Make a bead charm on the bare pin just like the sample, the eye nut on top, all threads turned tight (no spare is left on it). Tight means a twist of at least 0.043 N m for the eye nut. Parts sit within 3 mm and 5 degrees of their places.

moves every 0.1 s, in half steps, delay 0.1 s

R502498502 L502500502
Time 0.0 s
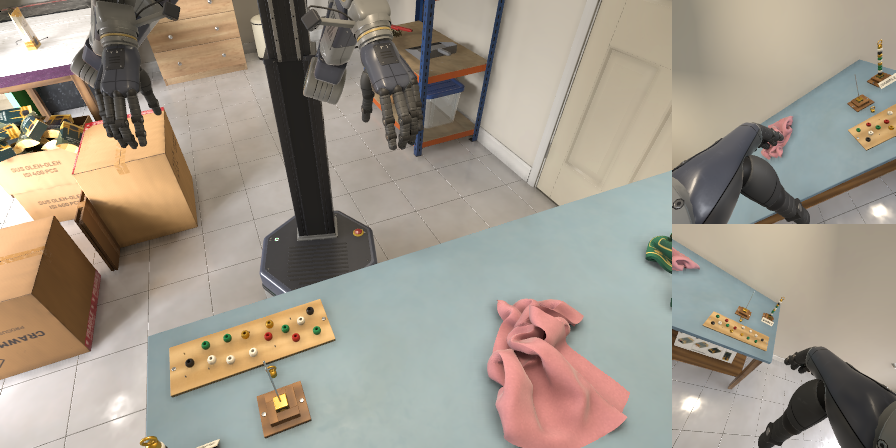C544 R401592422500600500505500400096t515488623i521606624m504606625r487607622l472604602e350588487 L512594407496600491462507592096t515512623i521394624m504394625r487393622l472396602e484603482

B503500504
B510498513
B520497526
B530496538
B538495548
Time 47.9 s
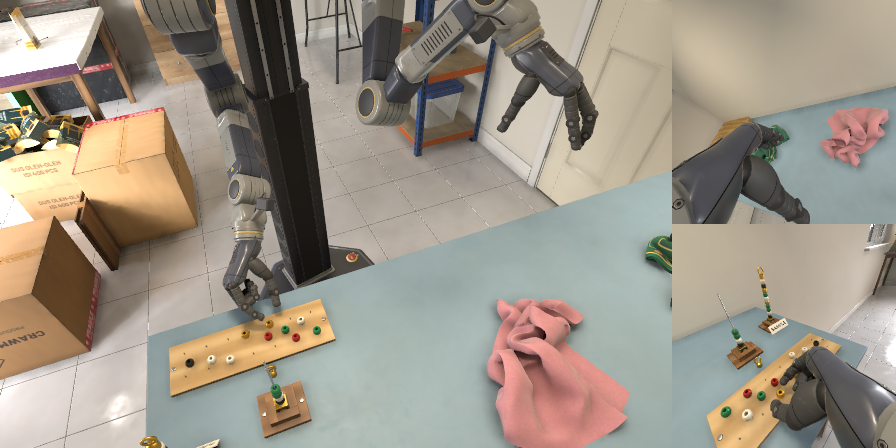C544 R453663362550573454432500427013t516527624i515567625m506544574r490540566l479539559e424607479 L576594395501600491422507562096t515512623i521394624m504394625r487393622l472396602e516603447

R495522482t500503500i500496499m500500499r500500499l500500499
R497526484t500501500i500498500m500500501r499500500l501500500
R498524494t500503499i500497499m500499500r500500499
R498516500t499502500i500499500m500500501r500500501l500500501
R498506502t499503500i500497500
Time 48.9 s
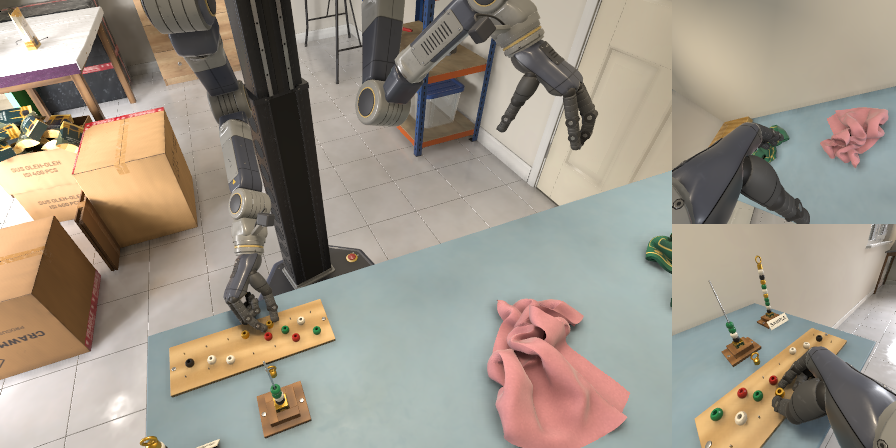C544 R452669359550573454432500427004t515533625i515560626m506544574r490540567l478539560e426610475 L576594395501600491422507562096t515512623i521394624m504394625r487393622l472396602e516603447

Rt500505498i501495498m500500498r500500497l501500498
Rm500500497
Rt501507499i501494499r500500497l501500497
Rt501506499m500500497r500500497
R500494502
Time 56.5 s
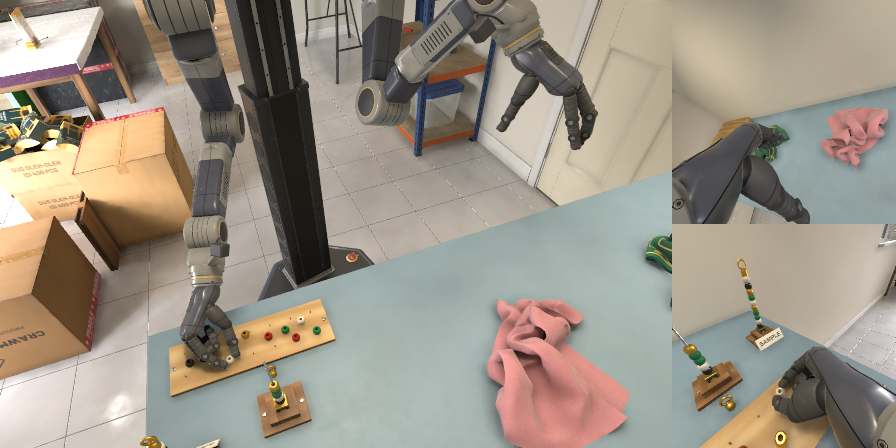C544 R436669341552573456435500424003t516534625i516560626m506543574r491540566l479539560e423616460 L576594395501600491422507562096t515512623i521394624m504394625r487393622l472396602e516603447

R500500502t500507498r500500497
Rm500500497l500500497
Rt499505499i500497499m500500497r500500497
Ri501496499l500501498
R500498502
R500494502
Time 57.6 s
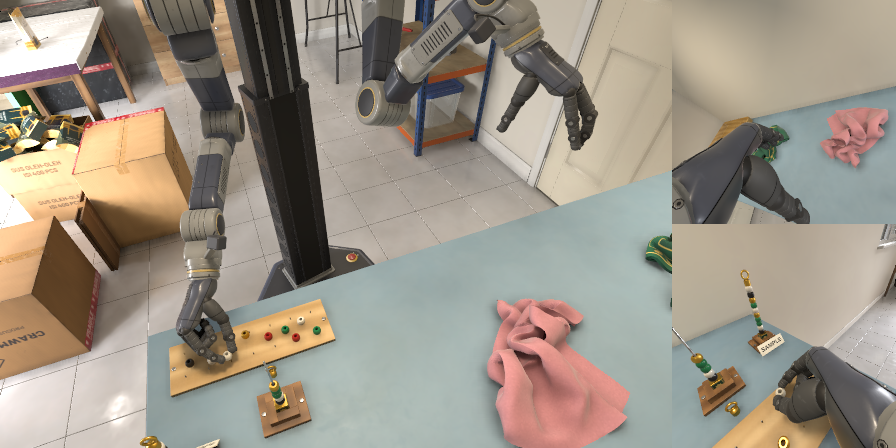C544 R437660340552573456435500424002t514535625i516560625m506544569r490541561l478540555e424616461 L576594395501600491422507562096t515512623i521394624m504394625r487393622l472396602e516603447

R534414474
R542414468
R544414468
R544418468
R546424465
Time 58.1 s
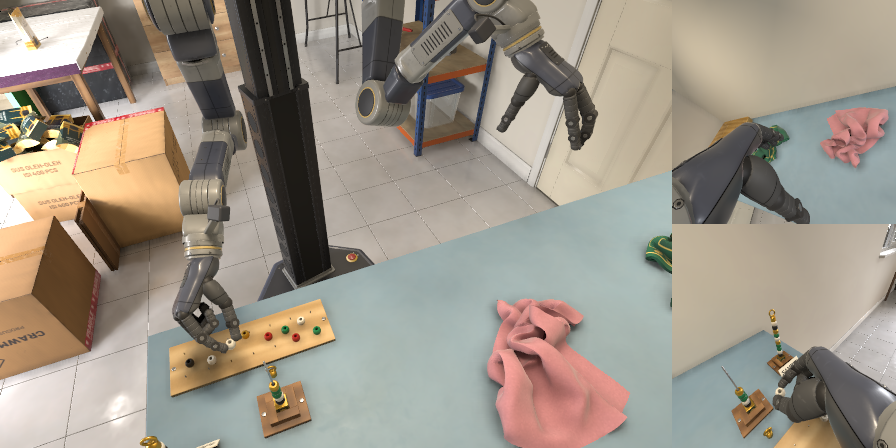C544 R448637332552573456435500424002t515535625i516560625m506544569r490541561l478540555e426618450 L576594395501600491422507562096t515512623i521394624m504394625r487393622l472396602e516603447

R546438465
R542464468
R533486476
R517496489
R504498500
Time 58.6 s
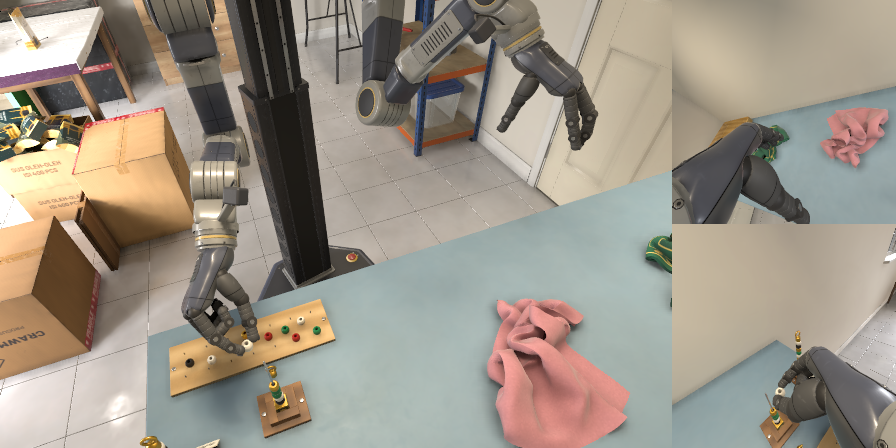C544 R458626324552573456435500424002t515535625i516560625m506544569r490541561l478540555e429619438 L576594395501600491422507562096t515512623i521394624m504394625r487393622l472396602e516603447

hold
hold
R508500494
R519500485
R521498485
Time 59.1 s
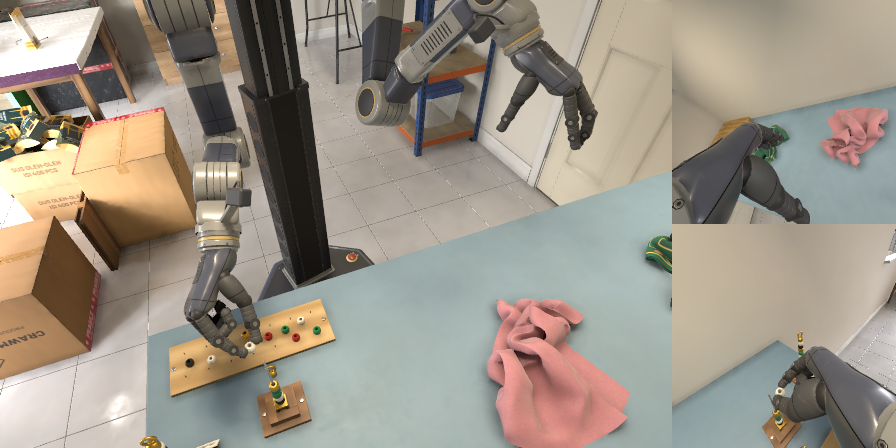C544 R460626322552573456436500424002t515535625i516560625m506544569r490541561l478540555e430619435 L576594395501600491422507562096t515512623i521394624m504394625r487393622l472396602e516603447

R517500489
R510504495t502505499i500496499
R504506498
R500504502
R500504502
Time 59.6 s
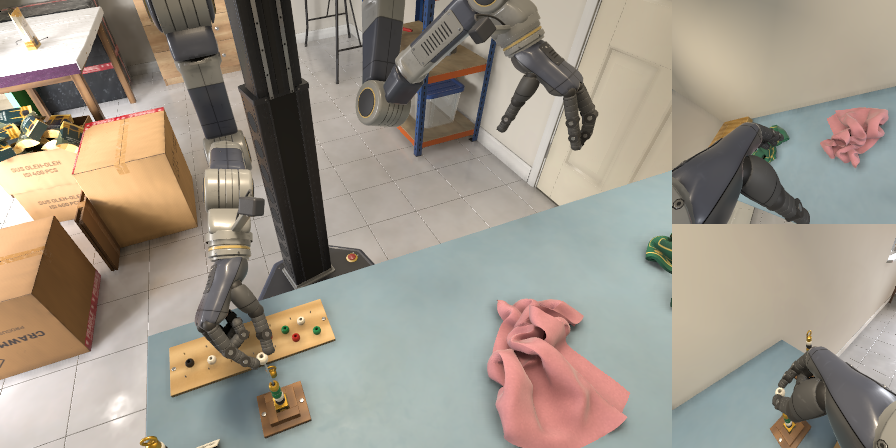C544 R463628319552573456436500424002t516535625i516561626m506544569r490541561l478540555e431619433 L576594395501600491422507562096t515512623i521394624m504394625r487393622l472396602e516603447

R500508502
R500512502
R500522502
R500532502
R498550504
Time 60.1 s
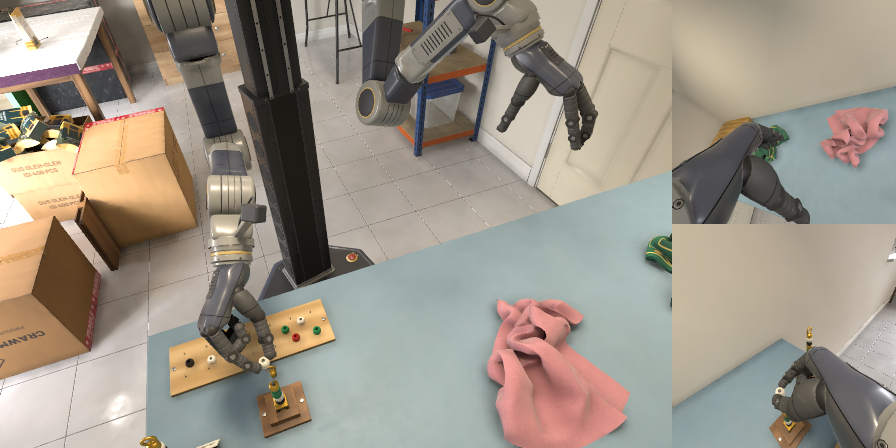C544 R463632319552573456436500423002t516535625i516561626m506544569r490541561l478540555e430619435 L576594395501600491422507562096t515512623i521394624m504394625r487393622l472396602e516603447

R498562504
R500556502
R500540502t500503499i500497499
R500522502t500501500i500499500
Rt500499500i500501500
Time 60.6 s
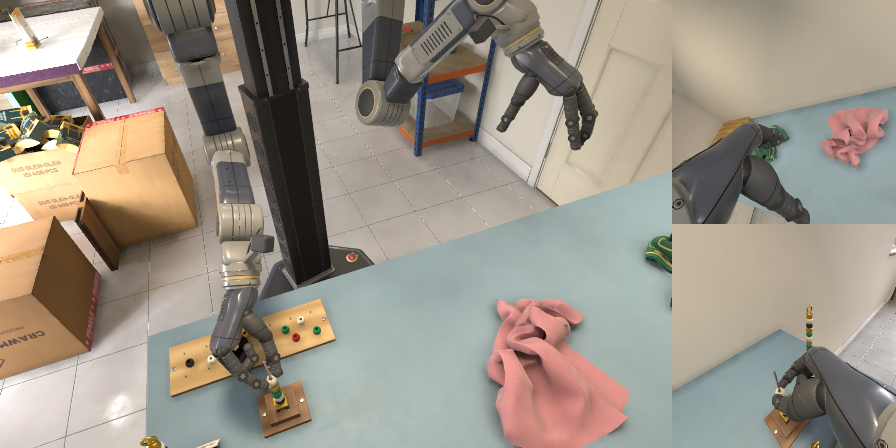C544 R463645319552573456436500424002t516535625i516561626m506544569r490541561l478540555e429619437 L576594395501600491422507562096t515512623i521394624m504394625r487393622l472396602e516603447

R500500502t500498500i500502500
Rt500497500i499504500
Rt500496500i499505500
R500498502t500494500i500505500m500500502r500500502l500500502
Ri500502500m500499503
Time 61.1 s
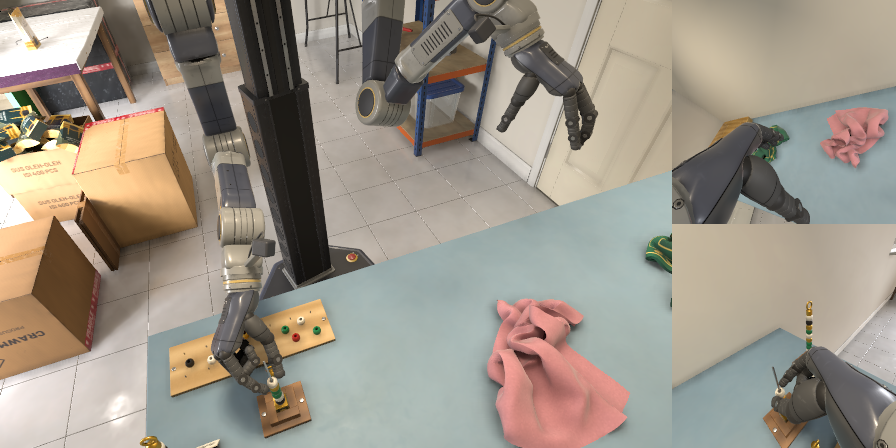C544 R463646319552573456436500424008t516531625i515565626m506544569r490541561l478540555e429619437 L576594395501600491422507562096t515512623i521394624m504394625r487393622l472396602e516603447

Rm500499503r500500503
R491498512m500500502l500500501
R476500529m500500502r500500502l500500501
R479508549r500500502
R504522570t499500500m500501502
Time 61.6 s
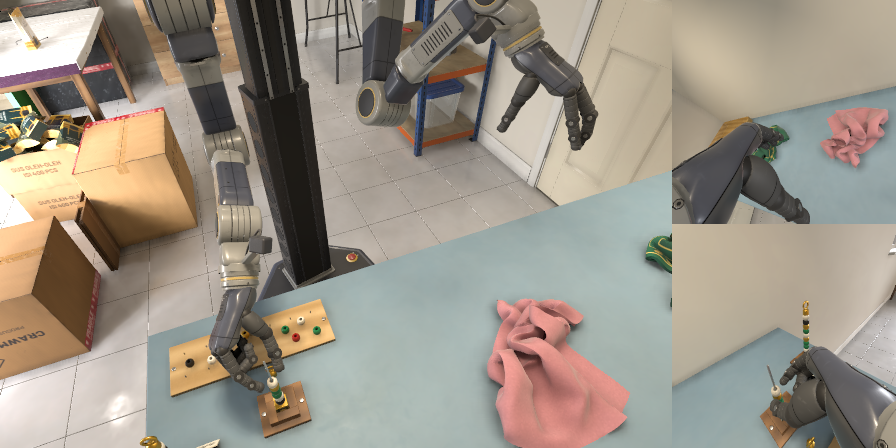C544 R460647323552573456435500424012t516527625i515567626m506543573r490541564l478540558e427619444 L576594395501600491422507562096t515512623i521394624m504394625r487393622l472396602e516603447

R531534584r500499501l501499501
R543540589r500499501
R547540587
R547540585
R544538579l500500501
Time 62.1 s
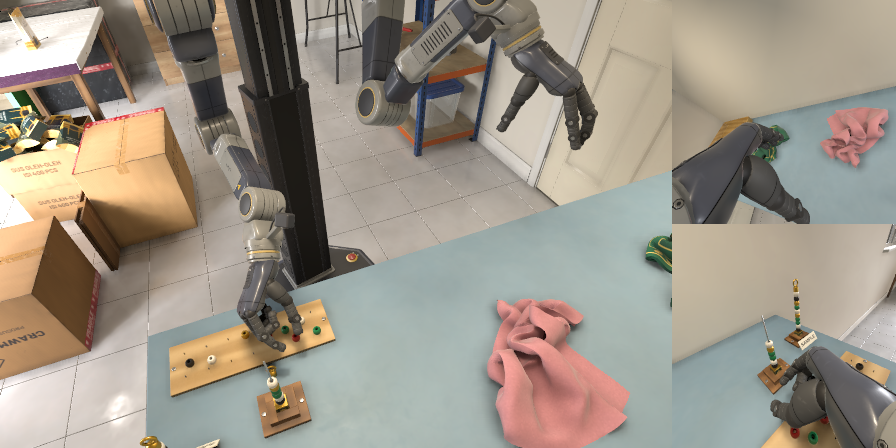C544 R469657346552573456435500424013t515527625i515567626m506544574r490540566l479539559e419616458 L576594395501600491422507562096t515512623i521394624m504394625r487393622l472396602e516603447

R534530564
R524520543
R511510523
hold
hold
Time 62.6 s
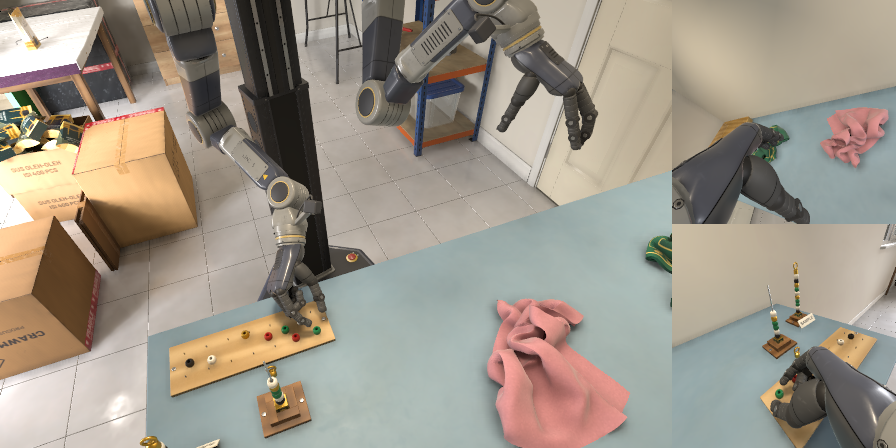C544 R476663358552573455435500424013t515527625i515567626m506544574r490540566l479539560e416615461 L576594395501600491422507562096t515512623i521394624m504394625r487393622l472396602e516603447

hold
R499510488t500501500i500498500
R499520480
R499524484
R498524492t500505500i500495500
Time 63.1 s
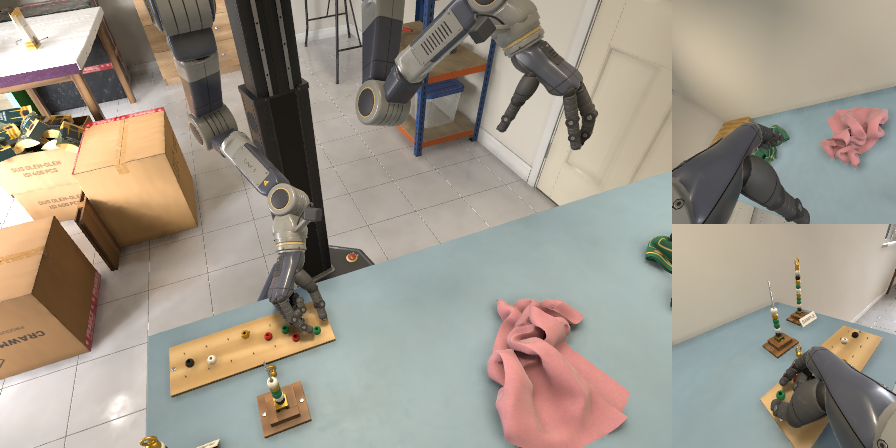C544 R476666355552573456436500424011t515528625i515565626m506544574r490540566l479539560e418616458 L576594395501600491422507562096t515512623i521394624m504394625r487393622l472396602e516603447

R498516498t500506500i500494500
R498506502t500506500i500493500
R498502502t500506500i501493500
R498502502t500502499i500497499
Rt500506498i501494498m500500498r500501498l500500498
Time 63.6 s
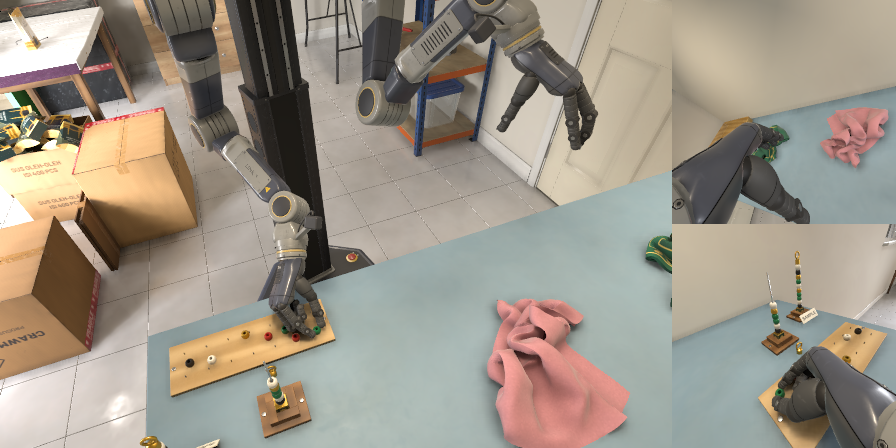C544 R476669355552573456435500424003t515533625i516559627m506544574r490540566l479539560e418616458 L576594395501600491422507562096t515512623i521394624m504394625r487393622l472396602e516603447

R500502502i501495498m500500497r500500497
Rl500500497
Rt500505498m500500497r500500497
Rm500500497l501501498
hold
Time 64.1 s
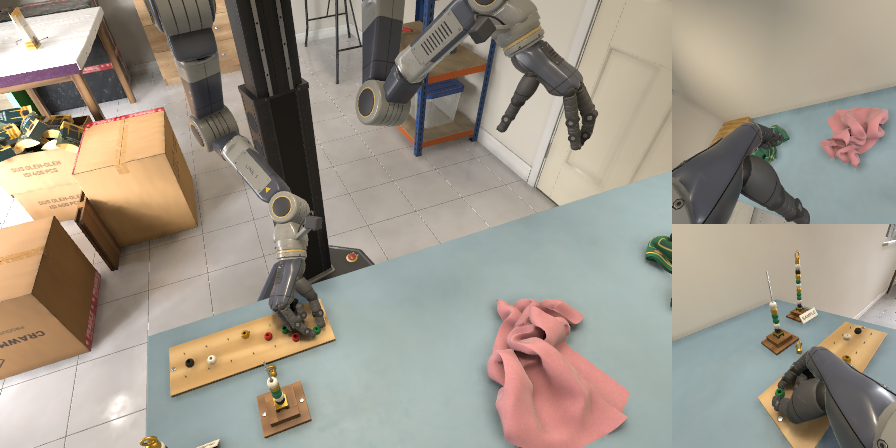C544 R476669355552573456435500424003t515534624i516559626m506544570r490540562l479540557e418616457 L576594395501600491422507562096t515512623i521394624m504394625r487393622l472396602e516603447

hold
R500496502
R500488502t500505499m500500499r500501499l500500499
R498468500
R494450494
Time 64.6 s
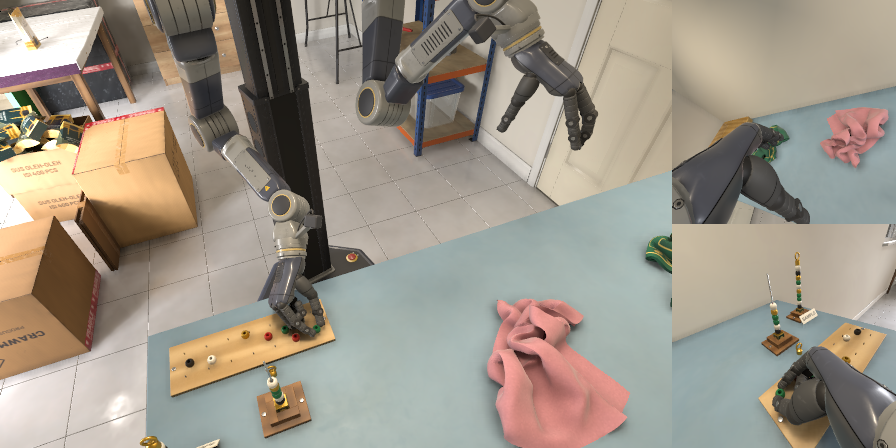C544 R476666355552573456435500424003t515534624i516559626m506544568r490541561l479540555e418616458 L576594395501600491422507562096t515512623i521394624m504394625r487393622l472396602e516603447

R485430479
R474418464
R465416454
R461418446
R459418442
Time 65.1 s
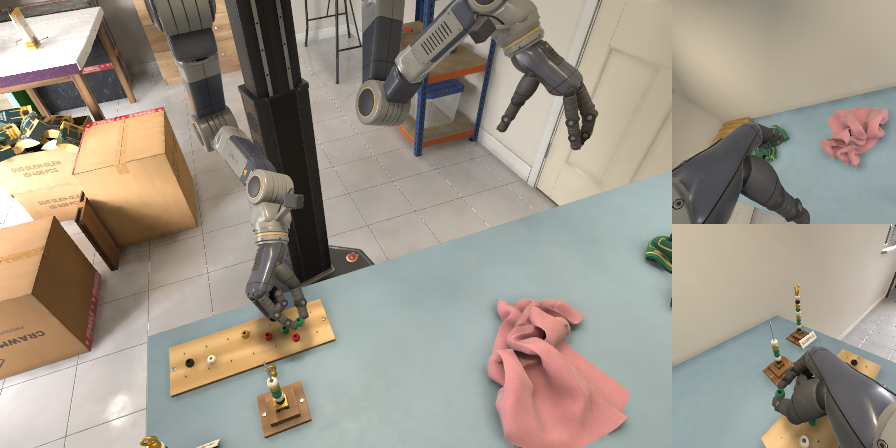C544 R468645344552573456435500424003t515534624i516559626m506544568r490541561l479540555e420617456 L576594395501600491422507562096t515512623i521394624m504394625r487393622l472396602e516603447

R457420441
R459426440
R465434440
R475456442
R487480449
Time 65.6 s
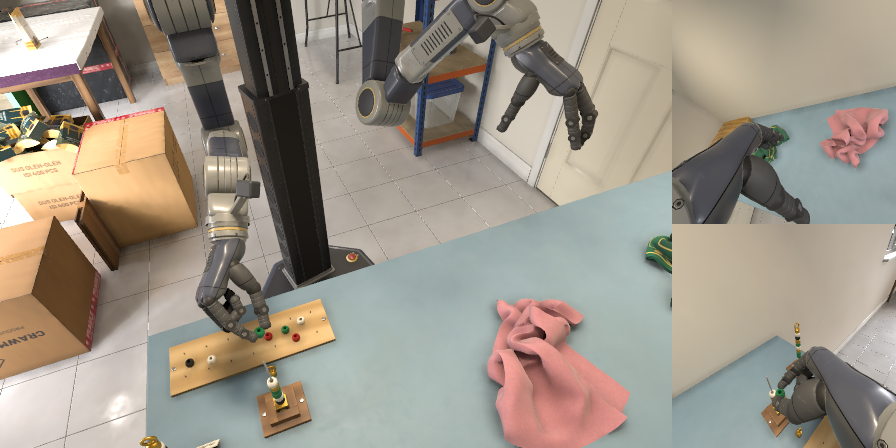C544 R459627327553573456436500423003t515534624i516559626m506544568r490541561l479540555e428619441 L576594395501600491422507562096t515512623i521394624m504394625r487393622l472396602e516603447

R496492472
R498496494
hold
Rt502505499
hold
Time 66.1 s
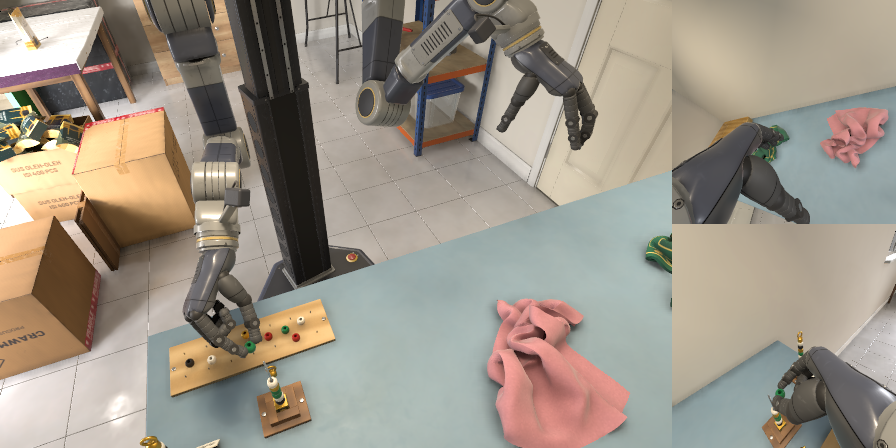C544 R458626323552573456436500423003t515534624i516559626m506544568r490541561l479540555e429619437 L576594395501600491422507562096t515512623i521394624m504394625r487393622l472396602e516603447

hold
R502500502
R502500502
hold
hold
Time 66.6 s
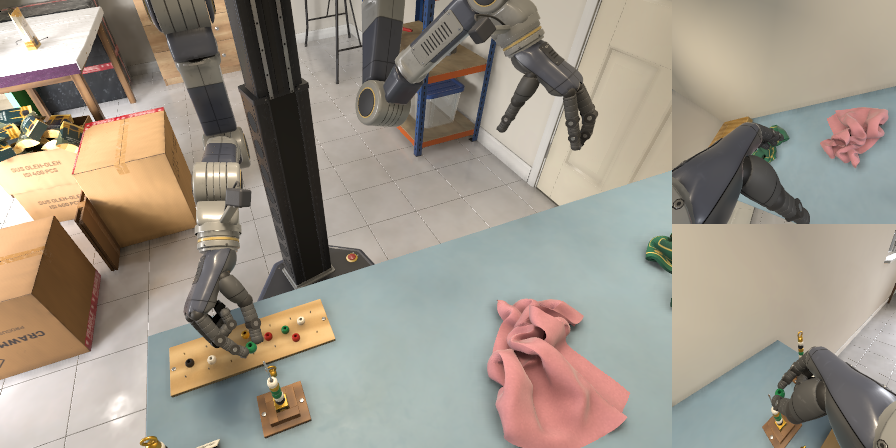C544 R458626323552573456436500424003t516534624i516559626m506544568r490541561l479540555e429619437 L576594395501600491422507562096t515512623i521394624m504394625r487393622l472396602e516603447

R508498494
R519498485
R521500485
R515502489
R508502494
R504504498
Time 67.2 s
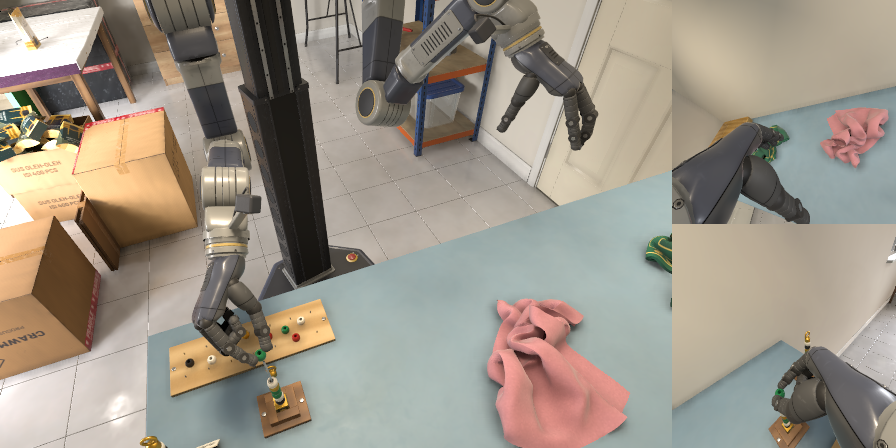C544 R463627320552573456436500423003t516534624i516559626m506544568r490541561l479540555e431619433 L576594395501600491422507562096t515512623i521394624m504394625r487393622l472396602e516603447

R500504500
R500506502
R500508502
R500510502
R500518502
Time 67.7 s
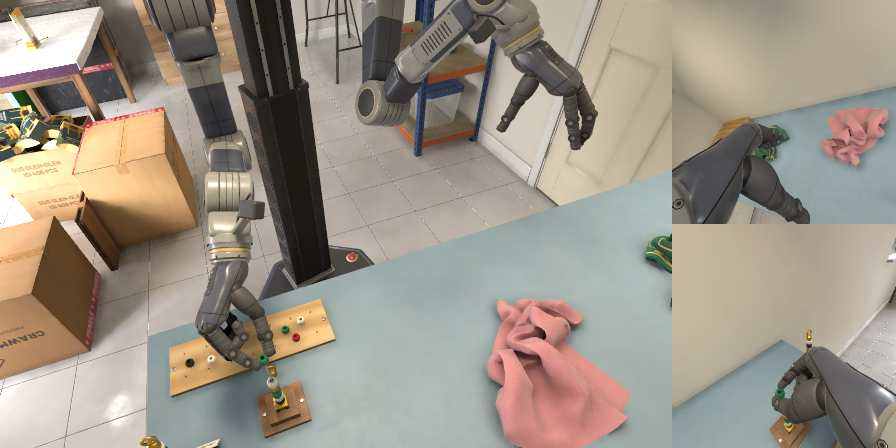C544 R463629319552573456436500423003t516534624i516559626m506544568r490541561l479540555e431619434 L576594395501600491422507562096t515512623i521394624m504394625r487393622l472396602e516603447

R500526502
R500540502
R498550504
R498544504
R500532502t500503499i500496498
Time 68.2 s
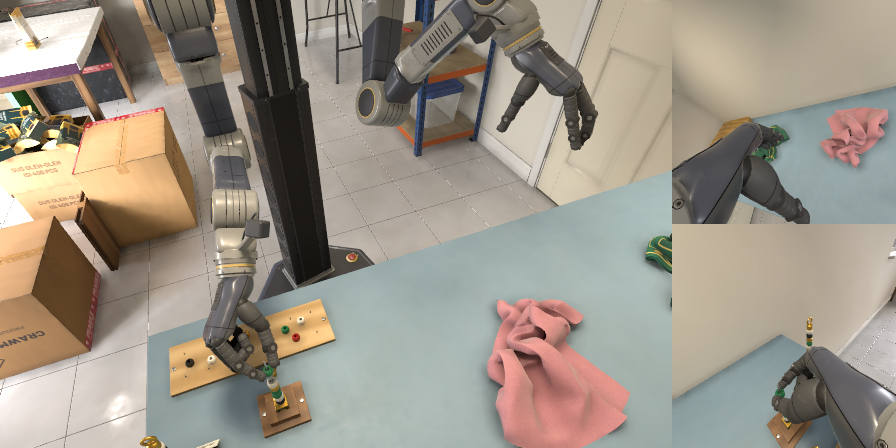C544 R463639319552573456436500423003t516534624i516559626m506544568r490541561l479540555e430619437 L576594395501600491422507562096t515512623i521394624m504394625r487393622l472396602e516603447

R500518502t500501500i500499500
R500506502t500499500i500501500
Rt500498500i500502500
Rt500497500i500503500
Rt500496500i499505500
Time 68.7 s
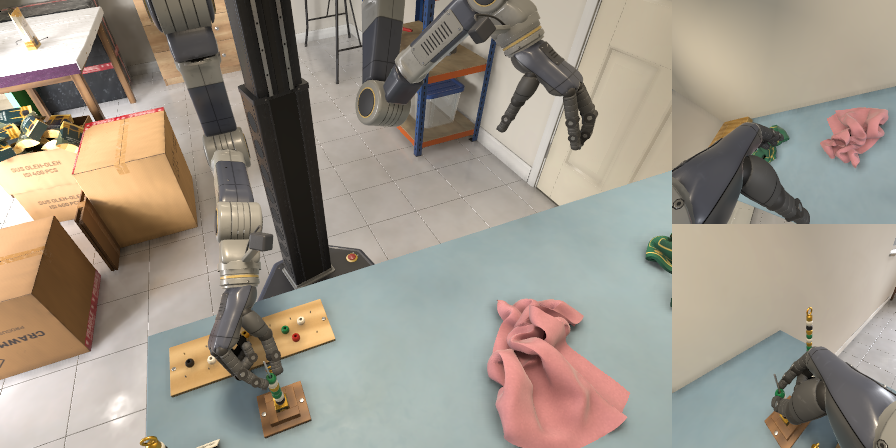C544 R463643319552573456436500424005t516532625i516560626m506544568r490541561l479540555e429619437 L576594395501600491422507562096t515512623i521394624m504394625r487393622l472396602e516603447

Rt500495500i499507500m500500502r500500502l500500502
Rt500497500i500505500m500499504r500499503l500499503
Ri500502500
Rm500499503r500499503l500499503
Rm500500502
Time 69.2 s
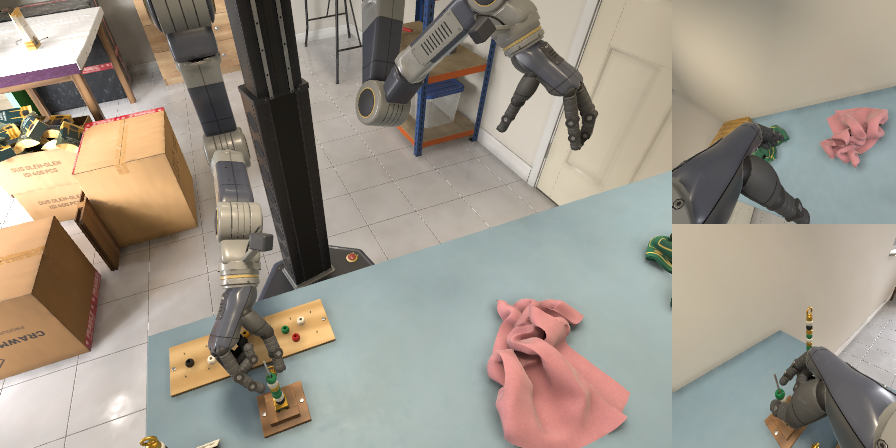C544 R463643319552573456436500424012t516527625i516567626m506543572r491540564l479539558e429619437 L576594395501600491422507562096t515512623i521394624m504394625r487393622l472396602e516603447

R498496502
Rm500501501
Rr499500501
hold
R493500510
R479500523
